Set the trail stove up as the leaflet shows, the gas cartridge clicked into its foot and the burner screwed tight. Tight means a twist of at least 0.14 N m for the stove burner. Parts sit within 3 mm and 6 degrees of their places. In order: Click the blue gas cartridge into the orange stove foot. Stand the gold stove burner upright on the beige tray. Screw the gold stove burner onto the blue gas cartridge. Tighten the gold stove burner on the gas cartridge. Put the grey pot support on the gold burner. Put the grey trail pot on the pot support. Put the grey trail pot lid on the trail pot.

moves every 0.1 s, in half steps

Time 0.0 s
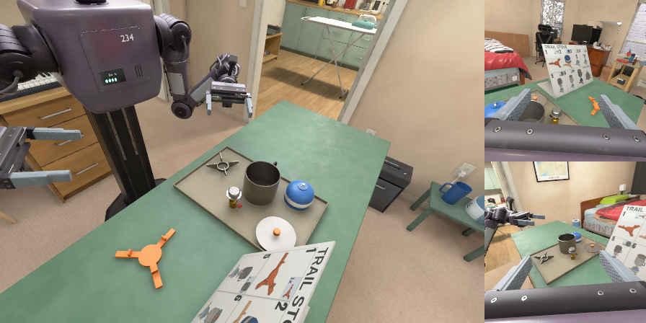C542 R424571332592518534535502406110e313592358 L497577392511514402401494488110e443621476

R500498503 L500498503
B499503499
B498512498
B497525496
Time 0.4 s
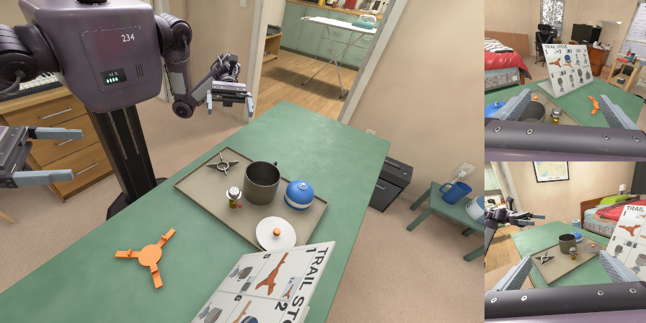C542 R425571334592518534534502406110e314592360 L498577393511514402401494488110e444621477

B495536494
B493546492
B492554490
B492560489
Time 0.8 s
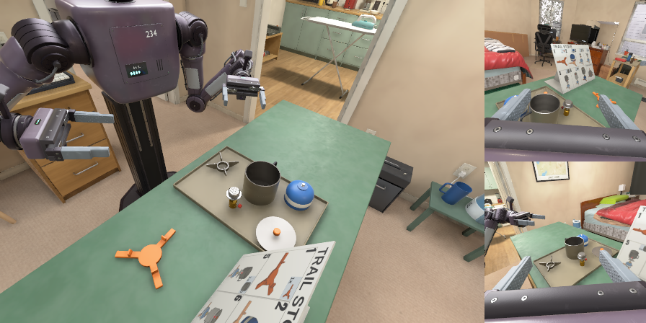C542 R435571352593518531532502405110e323592378 L510577409508514401401494491110e456621492

L499500501 B491562489
B491563489
B492561489
B492557489
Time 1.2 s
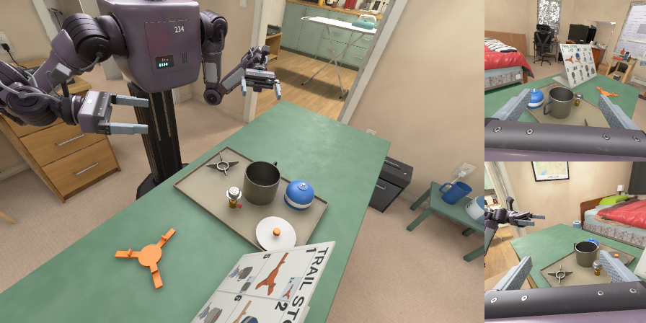C542 R448571373594518528528502404110e337592403 L524577428505514401400494494110e474621513

B493551491
B494543493
B495532494
B497520496
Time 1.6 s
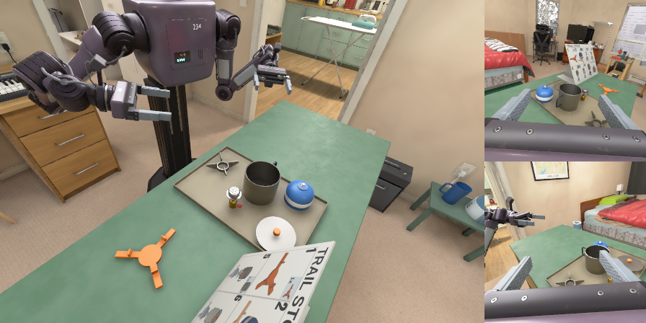C542 R457570387595518526526502403110e347592420 L535577440503513401400494496110e486621527

B499509498
hold
hold
hold
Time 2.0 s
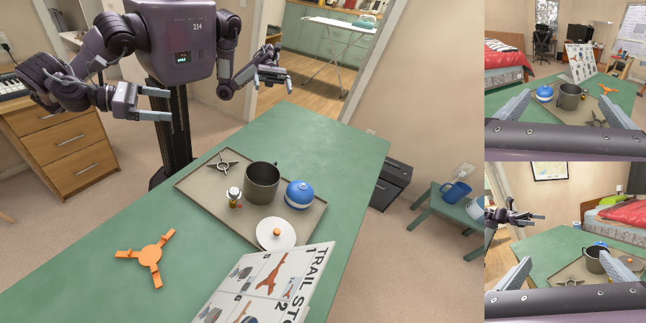C542 R457571387595518526526502403110e348592422 L534577440503514401400494497110e488621528

hold
hold
hold
hold
hold
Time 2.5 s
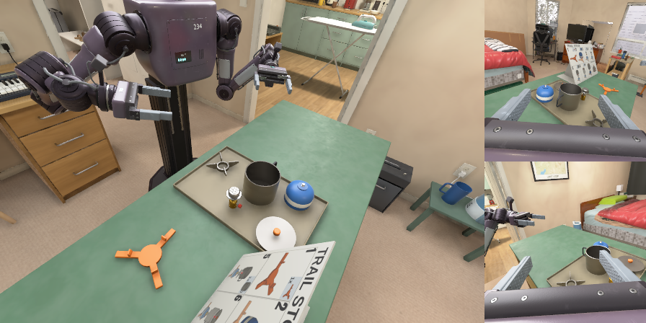C542 R457571387595518526526502403110e349592422 L535577440503514401400494497110e488621528

R530508497500504508500
R563520489500508518500
R587528484499512525500
R593530481500514527500
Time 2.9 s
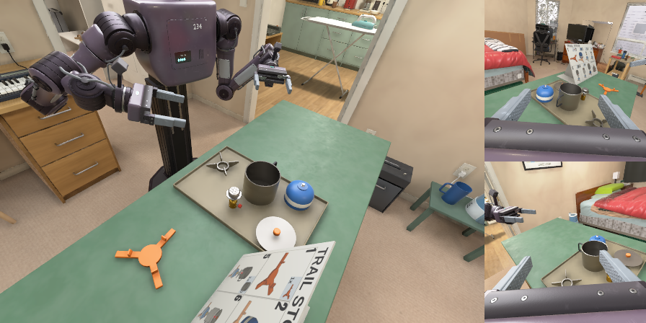C542 R469575385593529521521505402110e350586411 L534577440503514401400494497110e488621528

R576524486499512523500
R551518492499510517500
R541514495499508514500
R543512497501506513500
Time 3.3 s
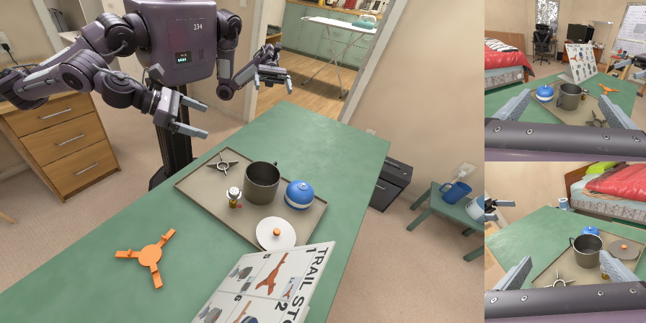C542 R482579382589542515513507401110e353572396 L534577440503514401400494497110e488621528

R540514491499506511500e524438452
R535514488499508511500
R532510490499508511500
R531510496499506511500
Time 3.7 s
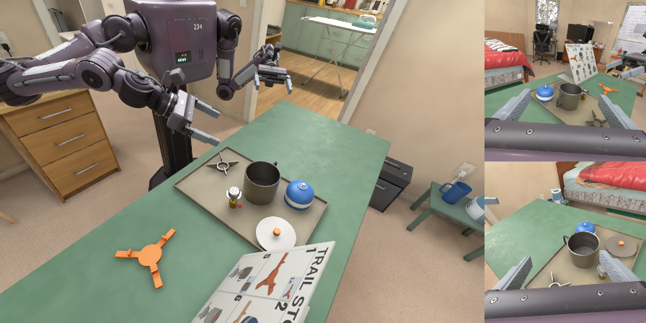C542 R490582379586549511508508401110e360566387 L535577440503514401400494497110e488621528

R533510498500504508500e565550477
R533510498500504508500e571548480
R547516493501508516500e592538471
R573524486500512524500e626518457
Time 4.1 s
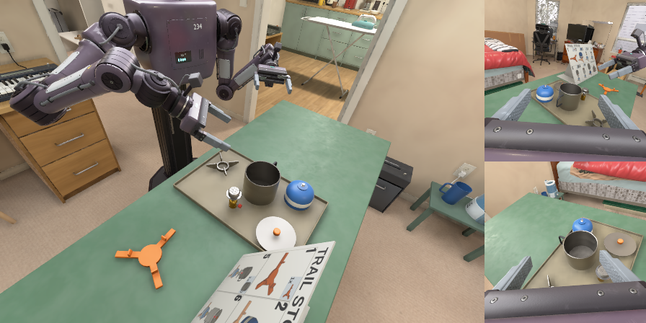C542 R497585378583556508503509400110e376576382 L534577440503514401400494497110e488621528

R594530483498512528500e647496457
R600530483500514530500e644464463
R596530484500514530500e633440472
R593530481498514531500e630424483
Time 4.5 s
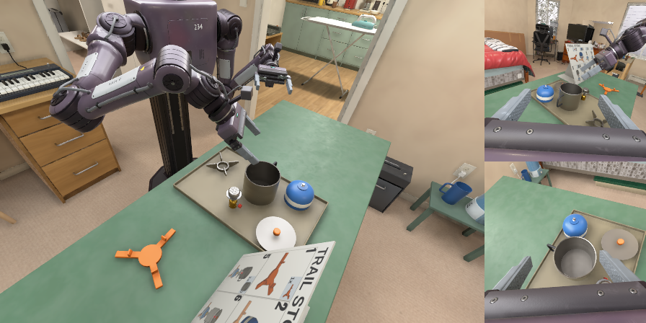C542 R520593373567574500491509401110e406569373 L535577440503514401400494496110e488621528

R593530481498516531500e630418499
R593530481500516530500e634410517
R586528482500514527500e628412535
R573522483499512523500e620428551
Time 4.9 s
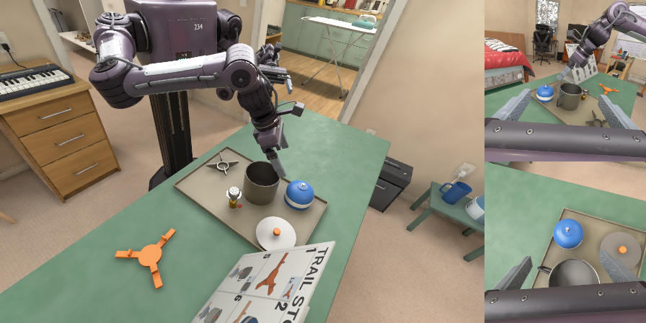C542 R541600369548587494479505402110e435550377 L535577440503514401400494496110e488621528

R563518486499512520500e614444570
R547514490499510514500e594458569 Le504500499
R532506493500506508500e570472561
R522506494500504506500
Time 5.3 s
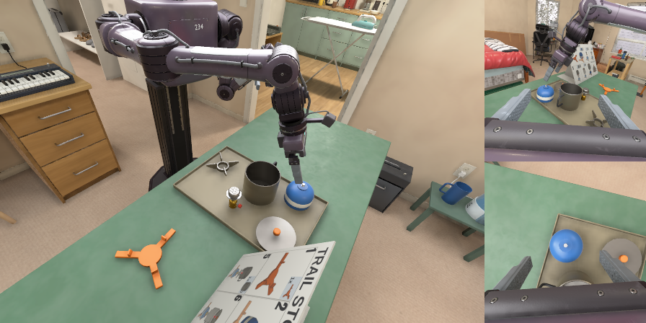C542 R551603366537592490472501404110e455540390 L535577440503514401400494496110e488621528

R514520498502504509500
R516516499501504507500e576502603
R514496501499502501500 Le503500497
R504486499
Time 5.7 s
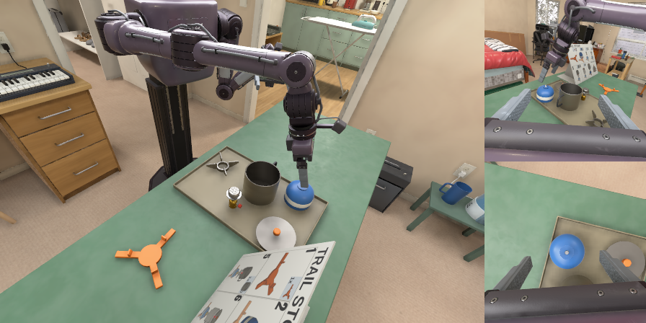C542 R557605365532594490470500405110e469540408 L535577440503514401400494497110e487620528

R493494498
hold
hold
hold
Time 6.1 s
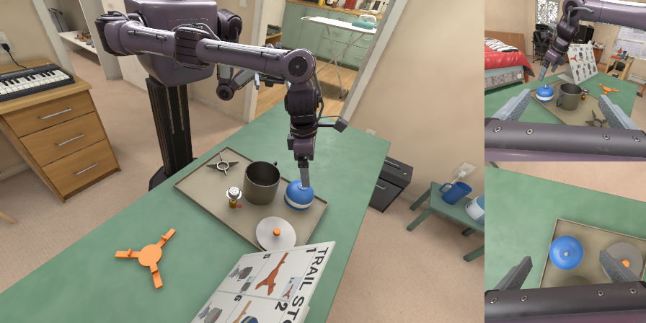C542 R557604365533594490470500405110e469540409 L535577440503514401400494497110e488621528

hold
R494526503e491510484
R496554501e488520478
R497576500e495532488
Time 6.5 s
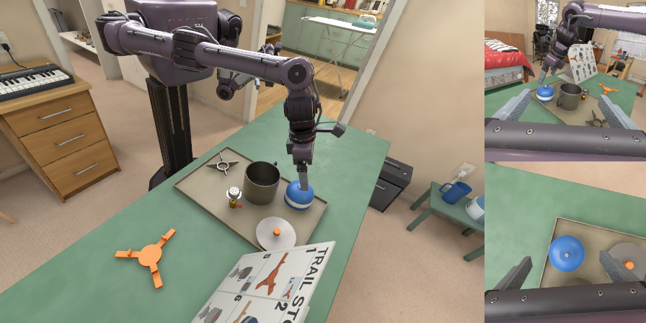C542 R557610365532594490470500405110e468542406 L535577440503514401400494497110e488621528

R500582500e503540503
R501578501e508546515
R503566500499500499500e509544519
R501550499e508538517
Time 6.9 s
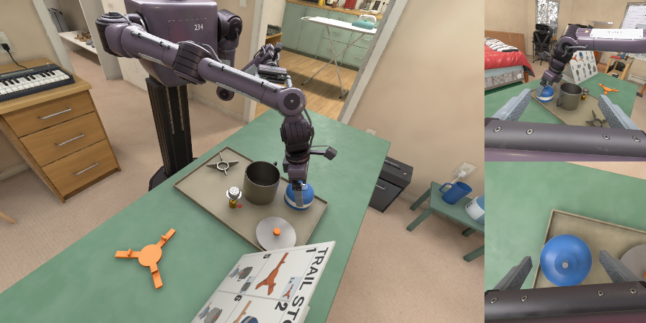C542 R558626364532594490470500405110e469550408 L535577440503514401400494497110e488621528

R500536500e504528513
R496520501
hold
hold
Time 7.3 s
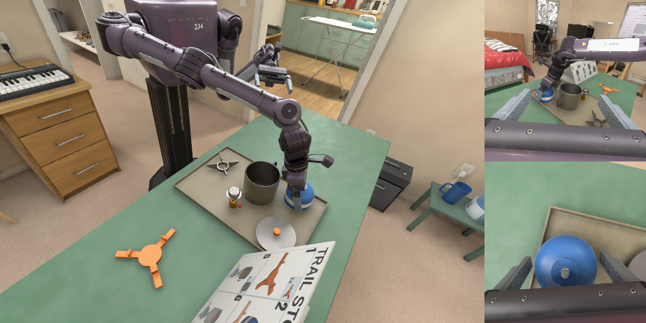C542 R559633364532594490470500405110e469554409 L535577440503514401400494497110e487621528

hold
hold
R494498503500500500460
R494498503500500500460
R494498503500500500460
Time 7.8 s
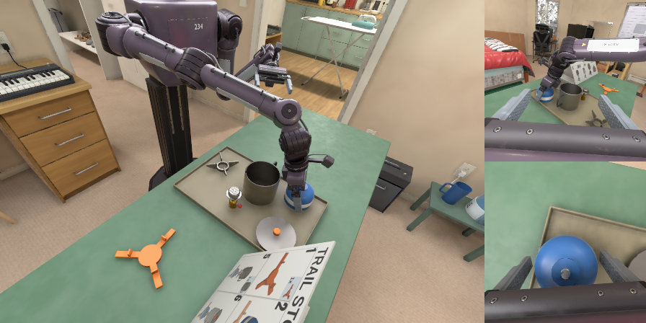C542 R559633364532594490470500405110e470554410 L535577440503514401400494497110e487621528

hold
hold
R493496501500500500460
R491498502500500500490
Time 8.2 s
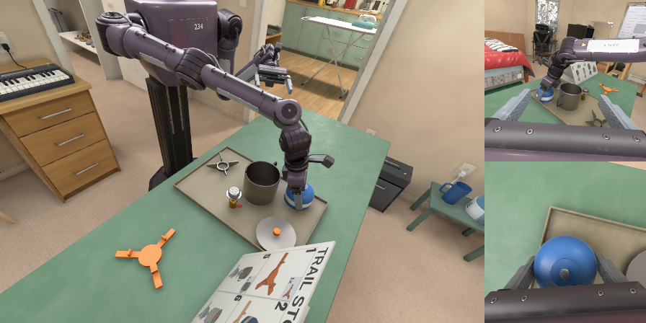C542 R559633364532594490470500405089e470554410 L535577440503514401400494497110e487621528

R493498504499500499490
R494494503500500500490
R493476501e495482491
R494450503e491456478
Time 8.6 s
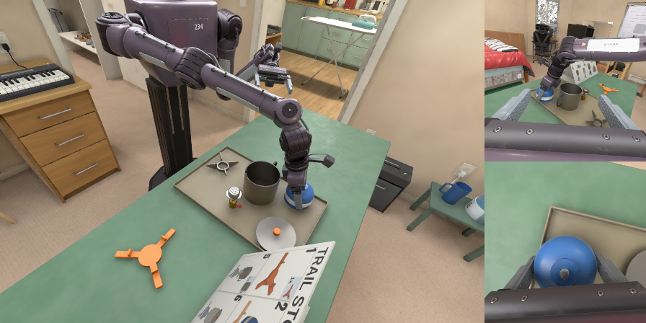C542 R559632364532594490470500405089e469552409 L535577440503514401400494497110e488621528

R493418501500502497500e490446477
R487400501501504499500e487438482
R469398490500510500500
R449408479500516500500
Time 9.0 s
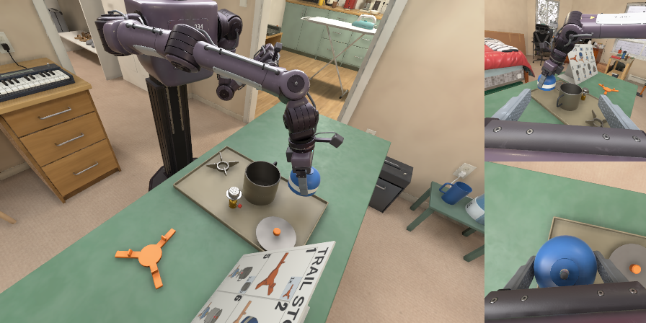C542 R557613363532594488466499406089e464537402 L535577440503513401400494497110e488621528

R427428466500518500500
R409454458501518501500
R399476453503518500500
R398490452501518499500
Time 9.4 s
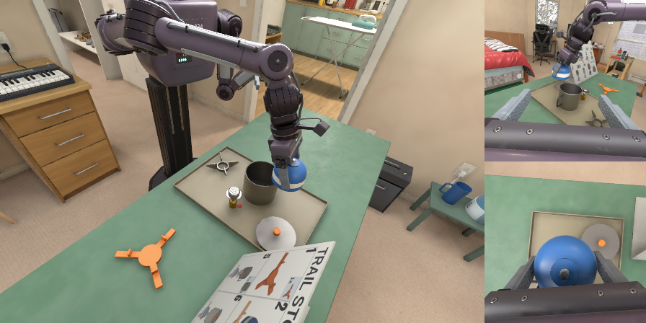C542 R539601355530594484454500411089e447526387 L535577440502514401400494497110e488621528

R398500452500518500500
R399508453501518501500
R401514452501518501500
R401516452500518500500
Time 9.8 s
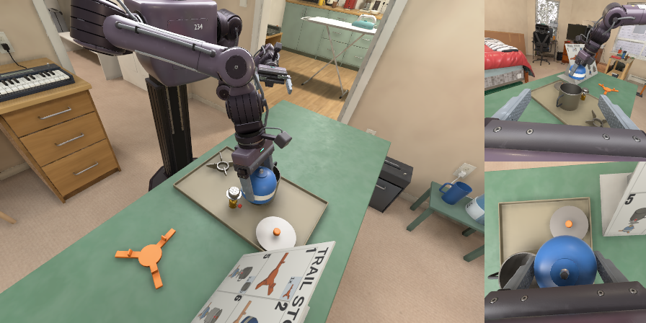C542 R518603344528594480442500419089e427525377 L535577440502514401400494497110e488621528

R401520452500518500500
R402524454500518500500e432508483
R403526455500518500500
R405526456499518501500
